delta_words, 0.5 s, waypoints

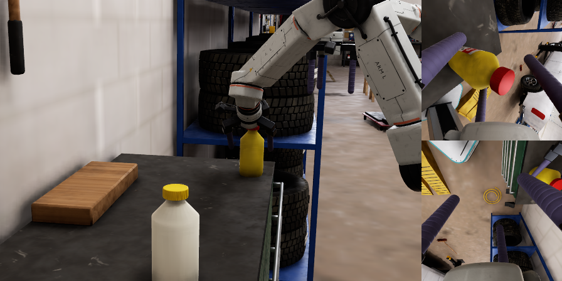R 329 177 1504, 0 100 0, -81 0 -59, 116. L 127 333 1555, 13 71 70, 12 -71 70, 116. Camera 442, 0 22 98, 100 -2 0

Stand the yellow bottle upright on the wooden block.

R right 0 tipaway 0 L right 2 down 9 away 10 tipaway 0
